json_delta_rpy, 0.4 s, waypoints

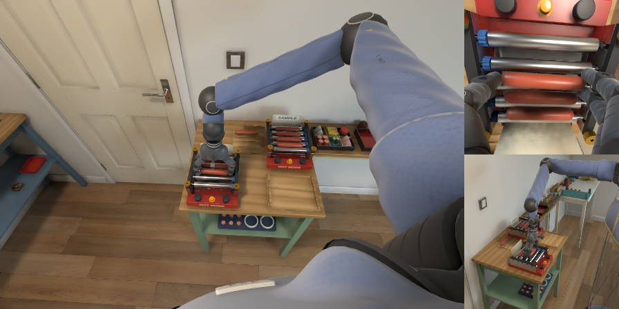R 652 -129 105, 2 5 -100, 38 92 5, 117, tips 0 -70 177, 15 69 179, -15 69 179. Base. Head -19 51. Camera 130 -31 869, 59 -20 -78, -33 -94 0

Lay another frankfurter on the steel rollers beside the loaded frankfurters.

{"arm": {"position": {"x": -0.7, "y": -0.2, "z": -4.4}, "rotation": {"roll": -0.7, "pitch": 0.4, "yaw": 0.0}, "grip": 0.67, "thumb": {"thumb_x": 0.0, "thumb_y": 4.7, "thumb_z": 0.4}, "index": {"index_x": 0.0, "index_y": -3.0, "index_z": 0.0}, "middle": {"middle_x": 0.0, "middle_y": -3.9, "middle_z": 0.0}}}
